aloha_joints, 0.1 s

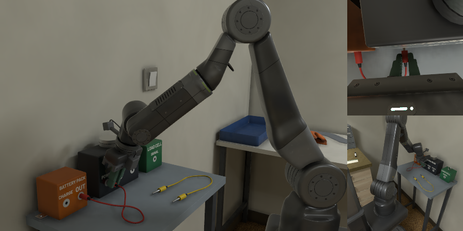R joints -21 34 95 -21 32 46, 597 92 48, 38 -6 -92, -16 -99 0, 12. Torso joints 420. Camera 102 874 451, 36 -91 -21, -93 -37 2
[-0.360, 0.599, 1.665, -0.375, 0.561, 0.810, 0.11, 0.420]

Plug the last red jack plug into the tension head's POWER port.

[-0.349, 0.618, 1.638, -0.389, 0.549, 0.810, 0.00, 0.420]
